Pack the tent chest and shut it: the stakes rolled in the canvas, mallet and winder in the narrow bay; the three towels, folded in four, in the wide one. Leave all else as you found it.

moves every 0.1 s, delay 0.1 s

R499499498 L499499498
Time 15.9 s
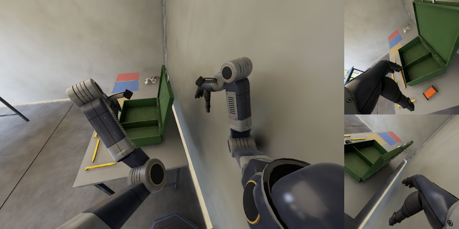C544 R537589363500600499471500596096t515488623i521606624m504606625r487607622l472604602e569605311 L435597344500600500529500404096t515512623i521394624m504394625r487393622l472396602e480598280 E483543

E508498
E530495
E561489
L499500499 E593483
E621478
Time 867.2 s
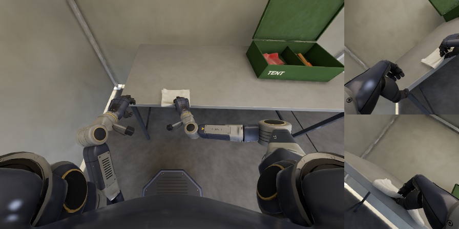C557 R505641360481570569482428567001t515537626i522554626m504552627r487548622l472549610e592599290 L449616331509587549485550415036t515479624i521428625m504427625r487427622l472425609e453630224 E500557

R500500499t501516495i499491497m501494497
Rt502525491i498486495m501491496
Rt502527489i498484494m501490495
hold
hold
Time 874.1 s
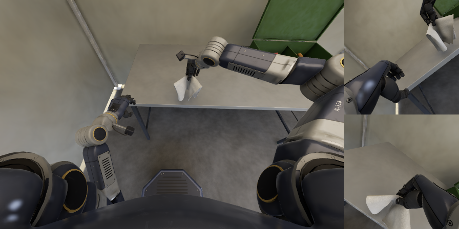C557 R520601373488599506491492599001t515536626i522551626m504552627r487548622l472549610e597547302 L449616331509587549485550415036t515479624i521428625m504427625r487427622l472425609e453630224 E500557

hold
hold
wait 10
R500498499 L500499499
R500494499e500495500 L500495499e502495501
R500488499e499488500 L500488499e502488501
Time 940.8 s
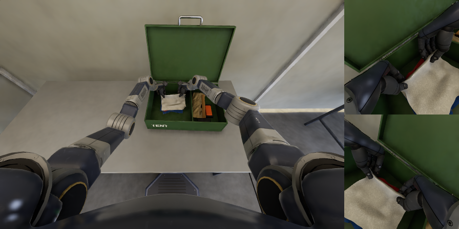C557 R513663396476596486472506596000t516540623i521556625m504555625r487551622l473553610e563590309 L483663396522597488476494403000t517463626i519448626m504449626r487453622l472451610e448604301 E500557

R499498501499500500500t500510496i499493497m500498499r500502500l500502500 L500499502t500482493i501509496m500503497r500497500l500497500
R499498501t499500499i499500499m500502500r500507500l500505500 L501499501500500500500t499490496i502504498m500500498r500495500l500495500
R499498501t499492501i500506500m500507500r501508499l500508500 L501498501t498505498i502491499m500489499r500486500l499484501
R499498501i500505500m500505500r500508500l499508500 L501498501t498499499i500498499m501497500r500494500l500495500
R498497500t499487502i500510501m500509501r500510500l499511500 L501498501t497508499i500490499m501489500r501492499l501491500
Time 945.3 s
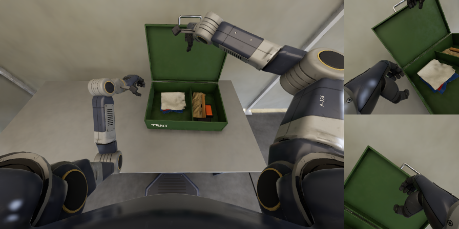C557 R519571405492589545497455589045t515517625i521577626m504577626r488577622l472579610e586546308 L452616360520594526479530407042t515482624i521425625m504425625r487424622l472422609e435628266 E500557

R502465516507504498500e485486505 L471497473505498502500
R501470518506504498500t500499500i500501500m500501500r500501500l500501500e483488505 L470499474504497502500t500502500i500498500m500498500r500498500l500498500
R501475521505503498500 L469501473505496503500
R500476525505503498500i500501500 L467502472505496503500t500502500i500498500m500498500r500498500l500498500
R500479528505503498500 L467504472505495503500
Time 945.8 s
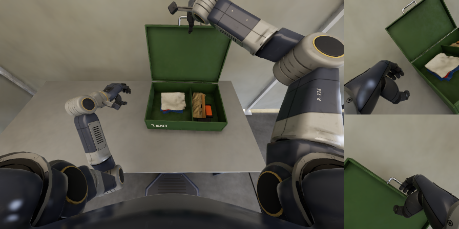C557 R520557415498585553500447585047t515516625i521577626m504578626r488578622l472580610e578541310 L437616348514592536483538409046t515484624i521423625m504423625r487422622l472420609e438631254 E500557

R500481528505502499500 L468505473505495504500t500502500i500498500m500498500
R500485524504502499500 L473505477504496504500r500499500
R500490518503501499500 L479503483503496503500
R501495509 L489501491
R501498502 L497500496
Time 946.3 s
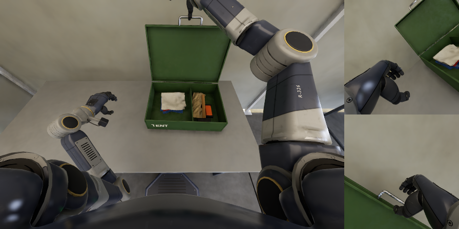C557 R520549429502581558502442581047t515516625i521578625m504578626r488578622l472580610e564540314 L422618336506590544488544411050t514485624i521421625m504420625r487420622l472419609e446633243 E500557

R501499499
hold
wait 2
L501500500
hold
hold
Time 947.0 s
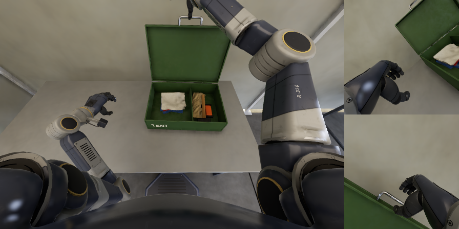C557 R520549429502581559502441581047t515516625i521578625m504578626r488578622l472580610e563541314 L422619336506590543488544411050t514486624i521421625m504420625r487420622l472419609e446633242 E500557

hold
R501503503501500500500t500501500i500499500m500499500r500499500l500499500
R501507507502500500500t500503500i500497500m500497500r500497500l500497500
R502511510503500500500t501506499m501498499
R503513511t500503500i500497500m500496500r500497500l500499500
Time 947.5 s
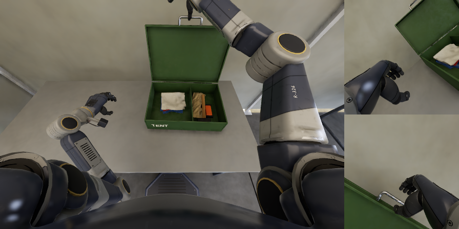C557 R520552432502580561502439580042t515518624i521576626m504576625r488576622l472578610e562543315 L422619336506590543488544411050t514486624i521421625m504420625r487420622l472419609e446633242 E500557

R502513510t500503500m500498500r500497500l500497500
R501511509501500500500t500508499i500495499m500497500r500495500l500495500
R501510507t500501500i500499500m500499500
R501508505t500506499i500496499m500497499
R501505502t500499500i500498500m500497500
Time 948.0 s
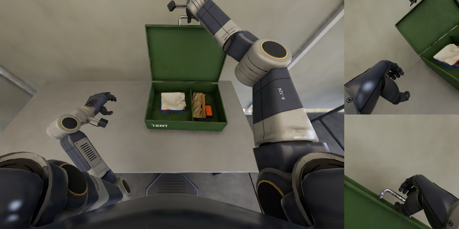C557 R521558438502579561502439579033t515524624i521572625m504573625r488571622l472573610e556547316 L422619336506590543488544411050t514486624i521421625m504420625r487420622l472419609e446633242 E500557

Rt500504500m500498500
Rt500498501
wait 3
Rt500506500i500496500m500495500r500494500l500496500
hold
Rt500506500m500495500r500494500l500495500
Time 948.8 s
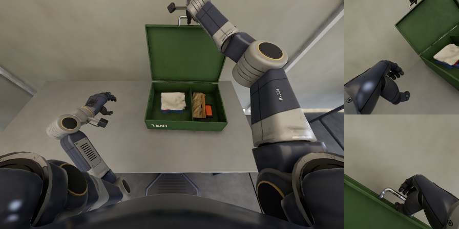C557 R521559438502579561502439579027t515526625i521568625m504568625r488568622l472571610e555547316 L422619336506590543488544411050t514486624i521421625m504420625r487420622l472419609e446633242 E500557

Rt500505500i500496501m500495500r500494500l500495500
Rt500505500m500495500r500494500l500494500
Rt500505500i500495500m500495500r500494500l500494500
Rt500505500i500493500m500495500r500494500l500494500
Rt500505500i500493500m500495500r500499499l500494500
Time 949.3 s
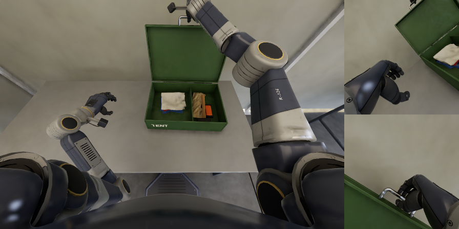C557 R521558438502579562502438579012t515534625i521562626m504561626r487560622l472562610e555547316 L422619336506590543488544411050t514486624i521421625m504420625r487420622l472419609e446633242 E500557

Rt500505500i500498500m500500499l500494500
Rt500506498i500496498m500498499r500497499
Rt501516493i499490496m500495497r500497499
Rt503525488i499484493m501491496r501496499
Rt503527487i499483493m501491496r501495498
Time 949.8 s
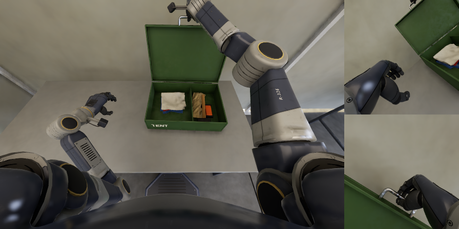C557 R521558438502579561502438579007t515537624i521560626m504560625r487559622l472556610e555547316 L422619336506590543488544411050t514486624i521421625m504420625r487420622l472419609e446633242 E500557

Rt503526488i499484494
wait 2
R500497490e509495499
R499496482
R499495474 L501499499
R499495470
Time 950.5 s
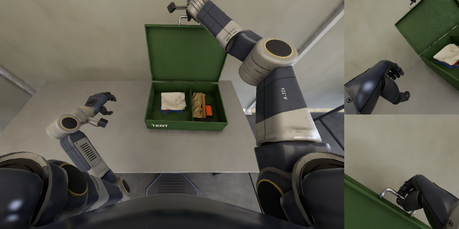C557 R520557434502579562502438579006t515538624i521559626m504559625r488559622l472556610e564544315 L422618336506590543488544411050t514486624i521421625m504420625r487420622l472419609e446633242 E500557

R499496469
R499497470500500501500
R499498470e521493492
R499499469e519492492
R499500468e518495492
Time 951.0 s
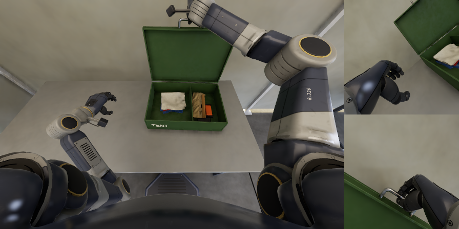C557 R520555418502578563502437578005t515538624i521558625m504559625r488559622l472556610e578541310 L422618337506590543488544411050t514486624i521421625m504420625r487420622l472419609e445633242 E500557

R500500469500500500500e517497492
R500501469e514497493
R500502470e514496492
R500503470e512497493
R500503469500501500500e510498494
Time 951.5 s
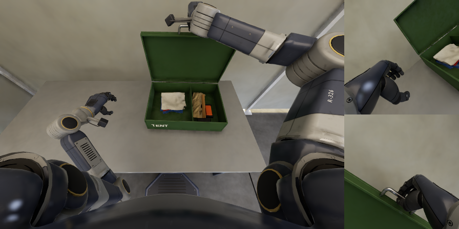C557 R519557402502578563501437578004t516539624i521558625m504558625r488559622l472555610e587539306 L422619337506590543488544411050t514486624i521421625m504420625r487420622l472419609e446633242 E500557

R500504469e510499494
R500504469e510500494
R500504469e510500494
R500505469e508500495
R500507469e507501496
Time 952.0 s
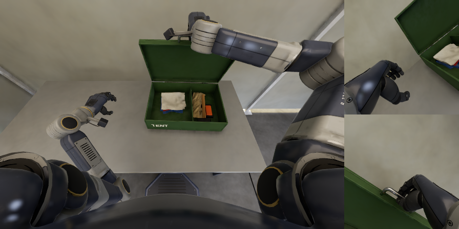C557 R519560387502578563502437578004t516538624i521557625m504558625r488559622l472556610e591539303 L422619336506590543488544411050t514486624i521421625m504420625r487420622l472419609e446633242 E500557

R500508469501500500500e507502496
R500508470e505502497
R500509471e504502498
R500510472m500494498e503503499
R500510473e503503499
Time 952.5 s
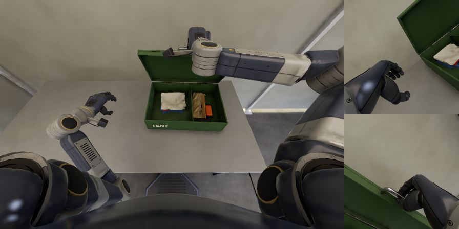C557 R519567371502577564502436577004t516538624i521557625m504558624r488558622l472555610e595541301 L422619336506590543488544411050t514486624i521421625m504420625r487420622l472419609e446633242 E500557

R500508476e501503500
R500506481e500503501
R500501488e499501501
R501498493500500501500
hold
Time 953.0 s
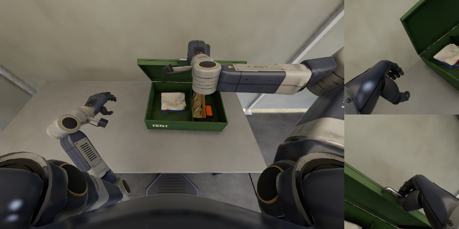C557 R518572363502577564502436577003t516538624i521556625m504557625r488558622l472555610e595542301 L422619336506590543488544411050t514486624i521421625m504420625r487420622l472419609e446633241 E500557

hold
R500500490
R500504484
R500508479501500500500t501526488
R500511477e496505503
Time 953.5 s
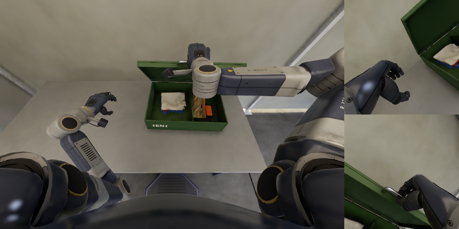C558 R518574360502577564502436577003t517538624i521556625m504557625r488558622l472556610e595543301 L422619336506590543488544411050t514486624i521421625m504420625r487420622l472419609e446633241 E500557

R500512475e496504503
R500513475e495507504
R500514475501500500500e495508505
R500515475e494509506
R500516476501500500500t500525488e492510506
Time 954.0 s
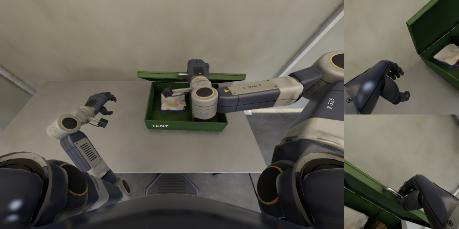C558 R518584349502576565502435576003t517539624i521556625m504557625r488558622l472556610e593548303 L422619336506590543488543411050t514486624i521421625m504420625r487420622l472419609e446633241 E500557

R500517476501500500500e491511507
R500518476501500500500i500488495r500496499l501499499e489514507
R500518477e490514507
R500519478501500500500e489516507
R500519478e488516508
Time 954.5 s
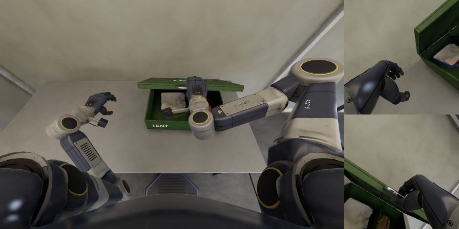C558 R518595340502574567502433574002t517540623i522556625m504557625r487559622l473555609e587555307 L422619336506590543488543411050t514486624i521421625m504420625r487420622l472419609e446633241 E500557

R500520478t499524489r501495498e488517506 Le499500501
R500520480500500500500e488517505
R500521480501500500500e488519505
R500522481e487521503
R500523482e492525500
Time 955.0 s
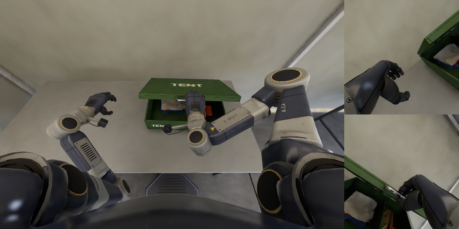C558 R518606333502573568502432573002t517540624i522556625m504557625r488559622l473555609e582563310 L422619336506590543488544411050t514486624i521421625m504420625r487420622l472419609e446633241 E500557

R500524482500500500500e497532496
R500524483501500500500e499534493
R501524484e502533490
R500524485e503529490
R500524486500499501500e501526489
